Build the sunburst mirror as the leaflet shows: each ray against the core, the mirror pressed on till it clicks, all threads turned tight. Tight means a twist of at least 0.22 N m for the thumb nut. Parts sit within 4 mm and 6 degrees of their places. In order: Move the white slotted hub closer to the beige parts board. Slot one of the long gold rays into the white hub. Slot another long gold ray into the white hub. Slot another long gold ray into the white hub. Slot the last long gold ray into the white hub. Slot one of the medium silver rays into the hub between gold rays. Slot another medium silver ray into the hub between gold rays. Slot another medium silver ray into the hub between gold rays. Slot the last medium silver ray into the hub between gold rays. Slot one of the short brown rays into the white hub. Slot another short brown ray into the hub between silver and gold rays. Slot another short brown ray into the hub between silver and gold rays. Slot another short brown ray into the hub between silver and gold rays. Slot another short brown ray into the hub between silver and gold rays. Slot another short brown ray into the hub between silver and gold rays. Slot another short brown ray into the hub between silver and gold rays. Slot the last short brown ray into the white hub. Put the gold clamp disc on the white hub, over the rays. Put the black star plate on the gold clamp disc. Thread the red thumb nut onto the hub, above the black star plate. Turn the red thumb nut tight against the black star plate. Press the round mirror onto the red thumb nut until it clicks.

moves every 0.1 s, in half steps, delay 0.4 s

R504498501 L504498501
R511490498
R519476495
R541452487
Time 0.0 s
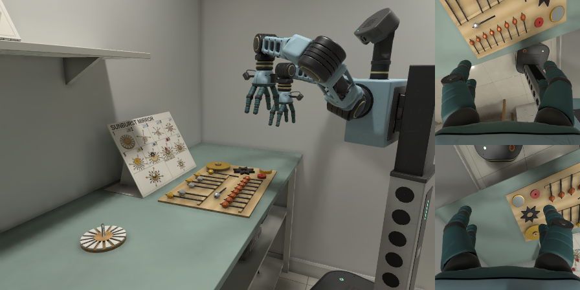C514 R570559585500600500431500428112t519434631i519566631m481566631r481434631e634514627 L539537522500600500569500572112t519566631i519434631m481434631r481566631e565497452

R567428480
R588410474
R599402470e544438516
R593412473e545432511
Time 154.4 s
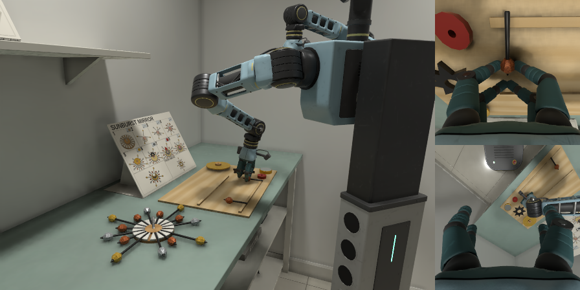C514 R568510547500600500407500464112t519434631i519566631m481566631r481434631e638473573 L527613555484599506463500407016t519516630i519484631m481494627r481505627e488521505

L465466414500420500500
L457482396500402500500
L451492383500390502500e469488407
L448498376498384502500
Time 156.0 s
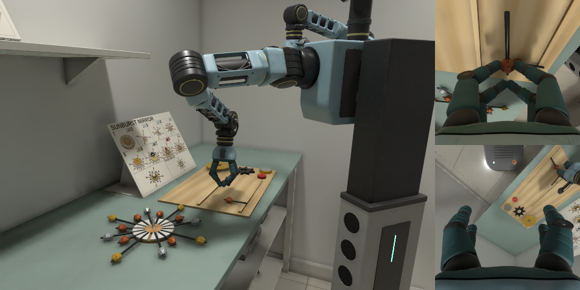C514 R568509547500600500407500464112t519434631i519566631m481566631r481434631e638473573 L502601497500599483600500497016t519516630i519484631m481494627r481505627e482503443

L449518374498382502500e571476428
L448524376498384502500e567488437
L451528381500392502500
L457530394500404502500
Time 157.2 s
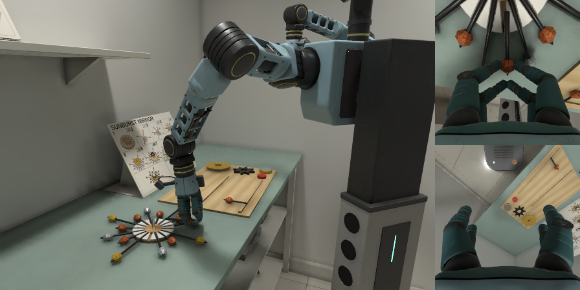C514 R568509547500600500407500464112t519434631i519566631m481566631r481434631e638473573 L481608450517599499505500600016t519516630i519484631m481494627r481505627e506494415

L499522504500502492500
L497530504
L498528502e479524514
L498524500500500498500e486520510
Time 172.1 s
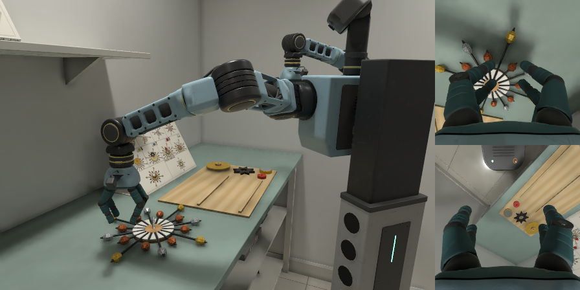C514 R568535547500600500407500464112t519434631i519566631m481566631r481434631e638497574 L439596429500600496400500502039t519528631i519473631m481473631r481528631e509512414

hold
L508498512
L515498529500502500500
L527498562
L539498595500504500500
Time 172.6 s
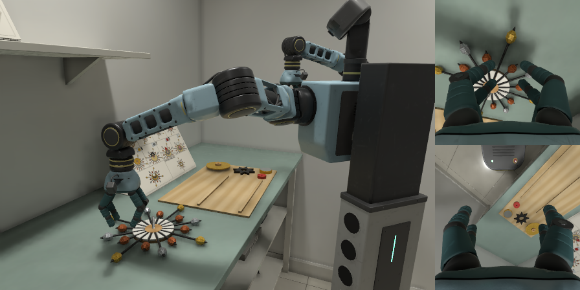C514 R568537547500600500407500464112t519434631i519566631m481566631r481434631e638501573 L439598429500600496400500502039t519528631i519473631m481473631r481528631e509516414

L551500628e488492510
L559500652502504500500
L564500665502504500500
L568498670502504500500
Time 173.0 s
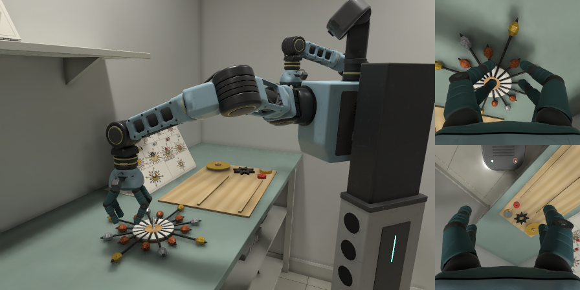C514 R568537547500600500407501464112t519434631i519566631m481566631r481434631e638501573 L441598434500600496400500503039t519528631i519473631m481473631r481528631e509515414

L569498672502504500500e445512541
L569498672502504498500e435522551
L569498674502506498500e427534562
L567500672
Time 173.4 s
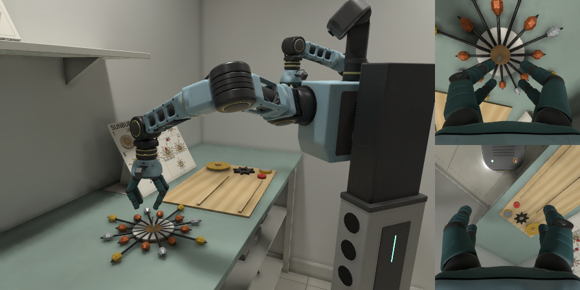C514 R568537547500600500407501464112t519434631i519566631m481566631r481434631e638500573 L449598457499600496400499505039t519528631i519473631m481473631r481528631e507513416

L567500672502506500500
L569498672
L569498672502504500500
L569498672502504498500
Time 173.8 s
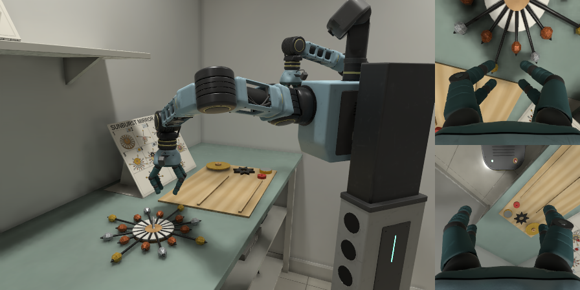C514 R568537547500600500407500464112t519434631i519566631m481566631r481434631e638500573 L460598485499600496400500507039t519528631i519473631m481473631r481528631e497515423

L569498672502504498500
L569498672502506500500
L569498672
L569500672502504500500e493556666
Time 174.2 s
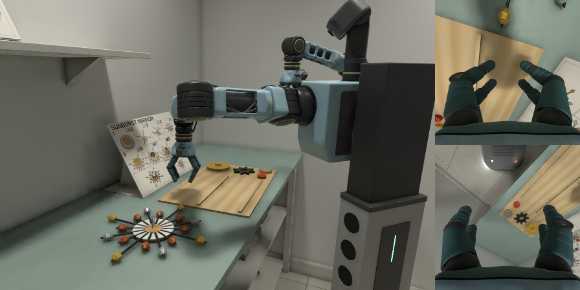C514 R568537547500600500407500464112t519434631i519566631m481566631r481434631e638500573 L470598512499600495400500510039t519528631i519473631m481473631r481528631e485523439

L569502672502504500500
L569506672504504501500
L567512672504506503500
L568520668
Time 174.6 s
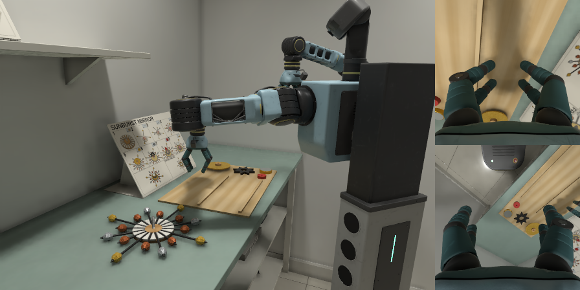C514 R568537547500600500407501464112t519434631i519566631m481566631r481434631e638500573 L480599539500600495401500512039t519528631i519473631m481473631r481528631e477535462

L564524657502506502500
L557526639
L543522608
L531518575504502503500
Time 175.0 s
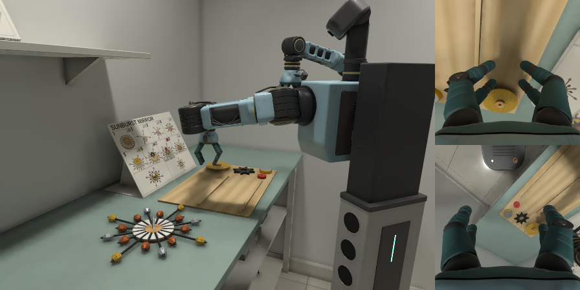C514 R568537547500600500407501464112t519434631i519566631m481566631r481434631e638500573 L490600566500600496401501515039t519528631i519473631m481473631r481528631e480542489

L516510542
hold
hold
hold
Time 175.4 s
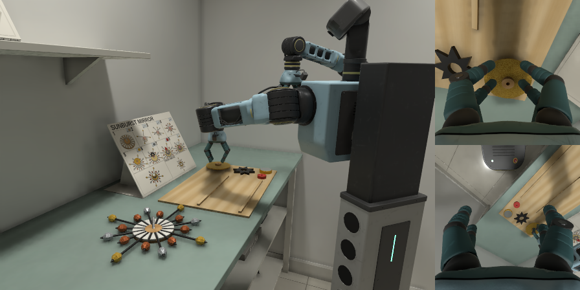C514 R569537547500600500407500464112t519434631i519566631m481566631r481434631e638500573 L499604589500600495401501517039t519528631i519473631m481473631r481528631e495545515

hold
hold
hold
hold
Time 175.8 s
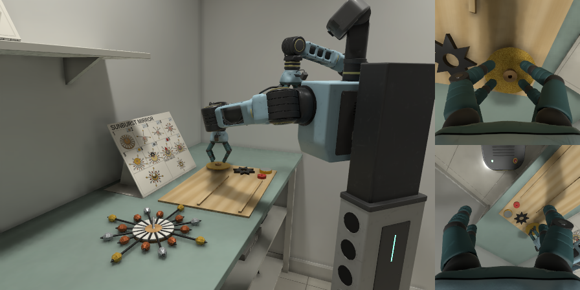C514 R568537547500600500407500464112t519434631i519566631m481566631r481434631e638500573 L500605592499600496401500517039t519528631i519473631m481473631r481528631e497545517

Lt500502501i500498501m500498501r500502501
Lt500511503i500488503m500489503r500511503
Lt500522503i500475503m500475503r500525503
Lt500529500i500468500m500468500r500532500
Lt500526497i500472497m500471497r500528497
Lt500517497i500482497
hold
Lm500497499
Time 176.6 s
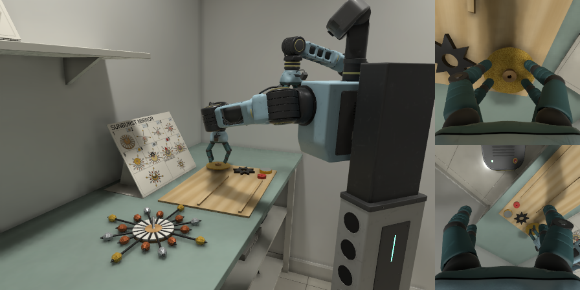C514 R568537547500600500407500464112t519434631i519566631m481566631r481434631e638500573 L500605592499600497401500517060t519539634i519462634m481463634r481538634e497545517

Lt500501500
Lr500501500
hold
hold
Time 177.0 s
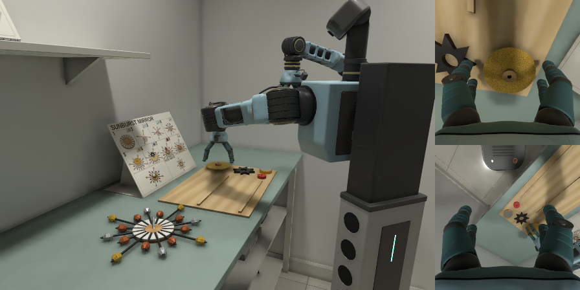C514 R568537547500600500407500464112t519434631i519566631m481566631r481434631e638500573 L500605592499600497401500517112t519565631i519435632m481435631r481564631e497545517

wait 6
Lt500488500i500512500m500512500r500488500
L502500498
Lt500489500i500511500m500511500r500489500
Lt500490499i500510499m500511499r500490499
Lt500489498i500510500m500511499r500489500
Lt500489493i500510496m500511494r500489495
Lt500485485i500511489m500513487r500488488
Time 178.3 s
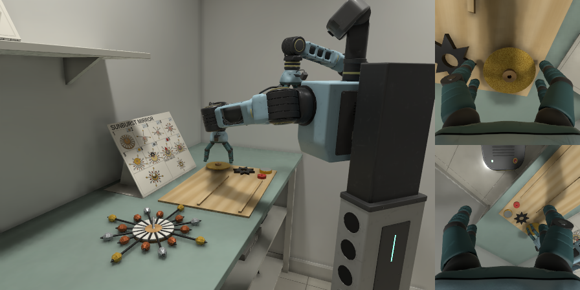C514 R568537547500600500407500464112t519434631i519566631m481566631r481434631e638500573 L500605592499600497401500517098t519557632i519442632m481443632r481558632e497545517

Lt500485483i500515484m500516482r500483482
Lt500488487i500515484m500514485r500486485
Lt500495495i500512488m500509490r500490489
Lt500497497i500505494m500504496r500496495
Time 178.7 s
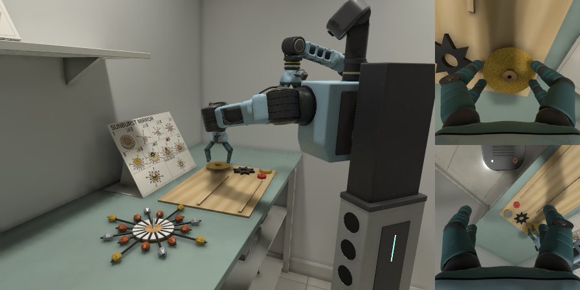C514 R568537547500600500407500464112t519434631i519566631m481566631r481434631e638500573 L500605592499600497401500517073t519543629i519454631m481455630r481545631e497545517

Li500503496m500502498r500498497
Lt500498499i500502499m500503499r500498499
Lt500495497i500508497m500508496r500492497
Lt500501500i500500499m500500499r500500499
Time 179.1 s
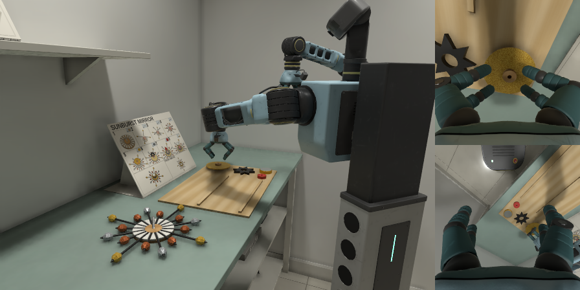C514 R568537547500600500407500464112t519434631i519566631m481566631r481434631e638500573 L500605592499600497401500517041t519528612i519471614m481472613r481528613e497545517

Lt500502500m500498500
Lr500503501
L500500498m500498501
hold
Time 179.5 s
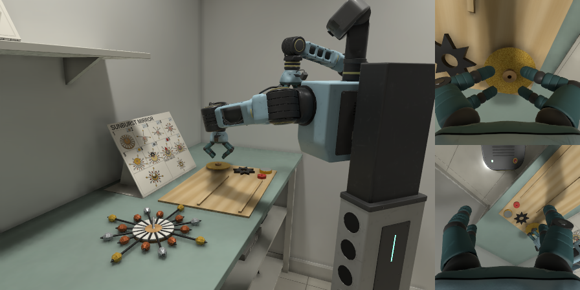C514 R568537547500600500407500464112t519434631i519566631m481566631r481434631e638500573 L500605592499600497401500517031t519524610i519477610m481477609r481523610e497545517

hold
L502500498
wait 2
L502500498
hold
L502500498
L502500498
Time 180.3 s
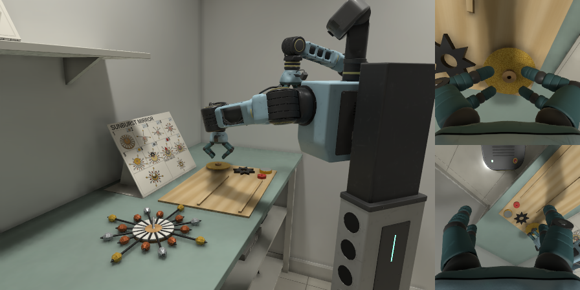C514 R568537547500600500407500464112t519434631i519566631m481566631r481434631e638500573 L500606592499600497401500517036t519526610i519474610m481474610r481526611e497545517

hold
L502500498
hold
L502500498
hold
hold
L502500498
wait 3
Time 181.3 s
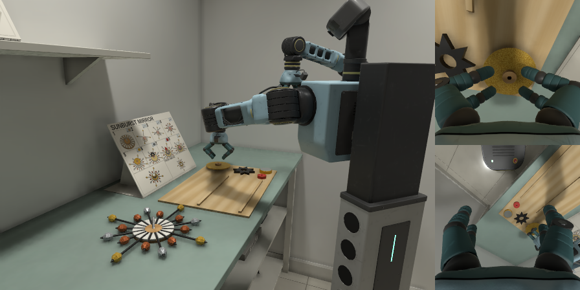C514 R568537547500600500407500464112t519434631i519566631m481566631r481434631e638500573 L500606592499600497401500517036t519526610i519474610m481474610r481526611e497545517

hold
L498512498
L494524497
L494536497
L496538497
L499536496
L501530496
L503522496
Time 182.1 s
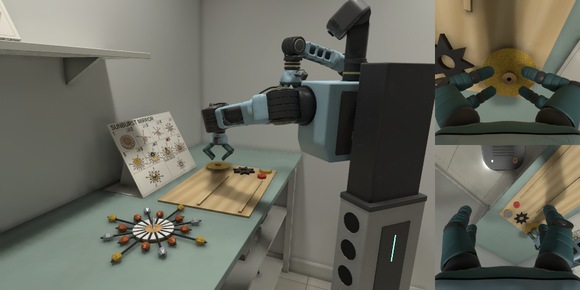C514 R568537547500600500407500464112t519434631i519566631m481566631r481434631e638500573 L500608592499600497401500517036t519526610i519474610m481474610r481526611e497546517

L502516498t500495499i500505499m500504499r500496499
L502510498t500489499i500511499m500510499r500490499
L502506498i500510499m500510499
Lt500494499i500506499m500506499r500494499
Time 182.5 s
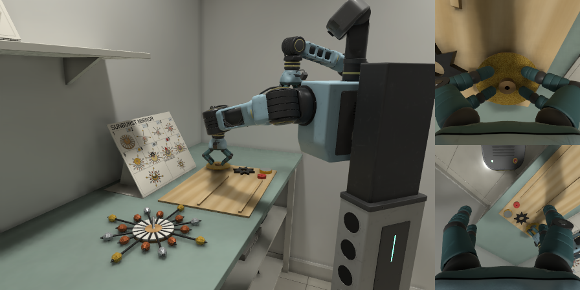C514 R568537547500600500407500464112t519434631i519566631m481566631r481434631e638500573 L499615591499600496401500517036t519526610i519474610m481474610r481526611e498548517

Lt500500499i500500499m500502498r500498498
Lt500500499i500501498m500504497r500495497
Lt500500499i500502498m500505497r500495497
hold
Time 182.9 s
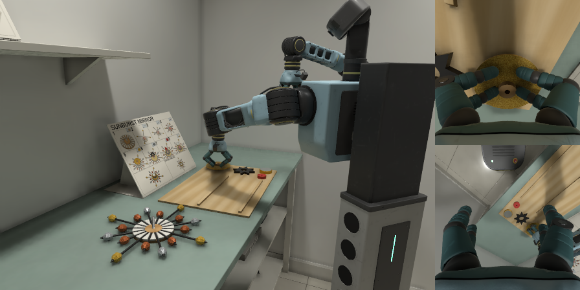C514 R569537547500600500407500464112t519434631i519566631m481566631r481434631e638500573 L499616591499600497401500517019t519517609i519482609m481480610r481521610e499549517

hold
hold
hold
L503488496
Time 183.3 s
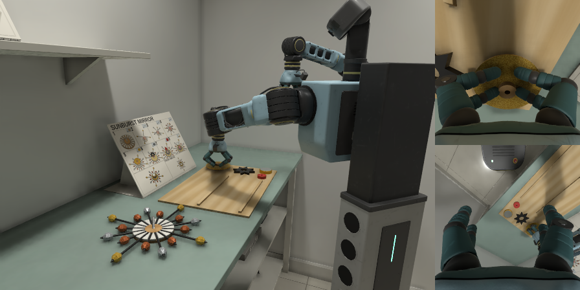C514 R569537547500600500407500464112t519434631i519566631m481566631r481434631e638500573 L499616591499600497401500517016t519516608i519484608m481480609r481520609e499549517

L501474496
L498450489
L494434477
L486432446
L476442414
L460462376500502500500
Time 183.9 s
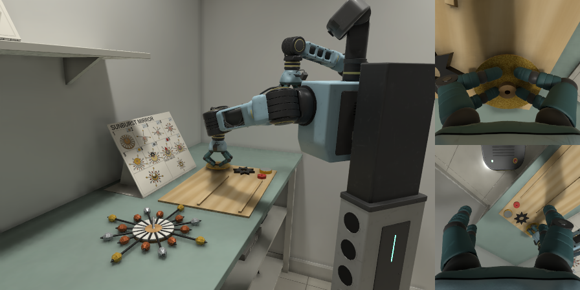C514 R568537547500600500407500464112t519434631i519566631m481566631r481434631e638500573 L499614591499600497401500517014t519516608i519485607m481480609r481520609e498548517

L450480346
L443492326
L443496318
L443496316496502497500
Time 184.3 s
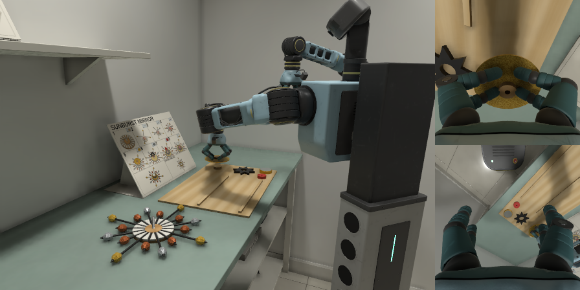C514 R569537547500600500407500464112t519434631i519566631m481566631r481434631e638500573 L497606585499600497401499517014t519516608i519485607m481480609r481520609e491545510

L443498316
L443498316
L441498316496502499500
L443498316498502500500
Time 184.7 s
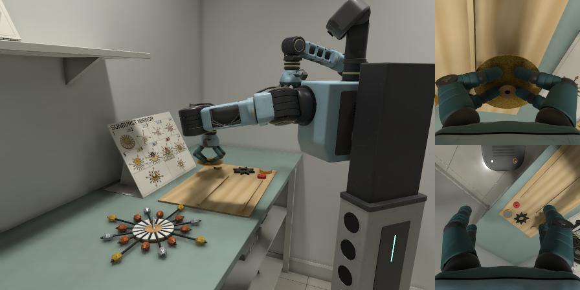C514 R568537547500600500407500464112t519434631i519566631m481566631r481434631e638500573 L487603557498600499402499518014t519516608i519485607m481480609r481520609e478541479

L441498316e551418349
L443498316498502500500e565420362
L443496316e574430380
L443496316498502500500e582436391
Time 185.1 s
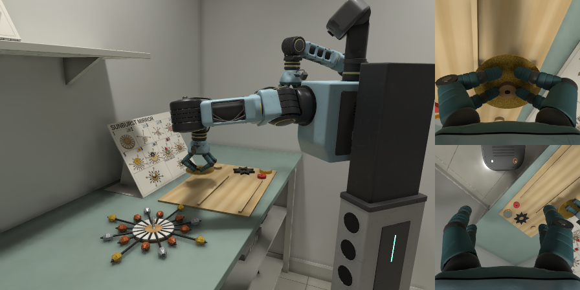C514 R568537547500600500407500464112t519434631i519566631m481566631r481434631e638500573 L479603532499600498402500519014t519516608i519485607m481480609r481520609e478534458

L441498318
L443500318498502500500
L443502320
L447508331e562478451
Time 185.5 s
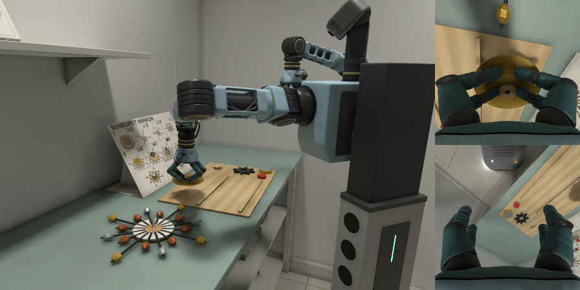C514 R568537547500600500407500464112t519434631i519566631m481566631r481434631e638501573 L470603504499600498402499520014t519516608i519485607m481480609r481520609e487521436

L453512349
L465514383
L477514418
L487508453
